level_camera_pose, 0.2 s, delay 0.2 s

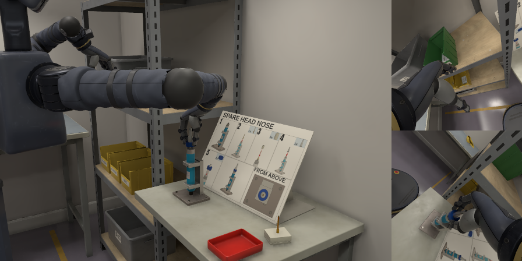R -20 327 1148, 0 100 0, -63 0 78, 26, tips 16 26 125, 25 66 126, 7 67 125, -10 42 56, -22 41 52. L -361 143 1371, 0 100 0, -71 0 -71, 96, tips 15 12 123, 21 -106 124, 4 -106 125, -13 -107 122, -28 -104 102. Base. Camera 532, 0 25 97, 100 1 0
R495582537500600500437500578026t500500500i500500500m500500500r500500500l500500500 L410536593500600500429500429096t500500500i500500500m500500500r500500500l500500500 B500500500

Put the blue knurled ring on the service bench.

R495582537499600500401499514011t500516496i499492498m500494498l501499501
